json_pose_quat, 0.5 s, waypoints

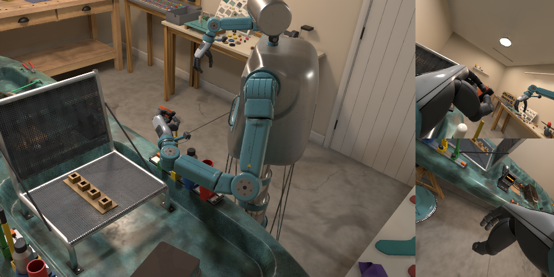R 363 -459 249, -24 -20 -95, 73 61 -31, 43, tips 15 18 125, 24 76 126, 6 76 125. L 354 153 306, -15 -98 -9, -88 17 -44, 3, tips 18 -33 107, 18 -58 108, 6 -45 65. Base. Camera -17 1386 1066, 15 -82 -55, -97 -22 6
{"right": {"position": [0.363, -0.459, 0.249], "rotation": [0.066, -0.417, -0.895, 0.144], "gripper": 0.043, "thumb": [0.015, 0.018, 0.125], "index": [0.024, 0.076, 0.126], "middle": [0.006, 0.076, 0.125]}, "left": {"position": [0.354, 0.153, 0.306], "rotation": [0.399, 0.344, -0.653, 0.544], "gripper": 0.003, "thumb": [0.018, -0.033, 0.107], "index": [0.018, -0.058, 0.108], "middle": [0.006, -0.045, 0.065]}, "base": [0.000, 0.000, 0.000]}

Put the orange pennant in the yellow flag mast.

{"left": {"position": [0.326, 0.153, 0.304], "rotation": [0.495, 0.294, -0.554, 0.602], "gripper": 0.000, "thumb": [0.018, -0.035, 0.105], "index": [0.019, -0.054, 0.105]}}
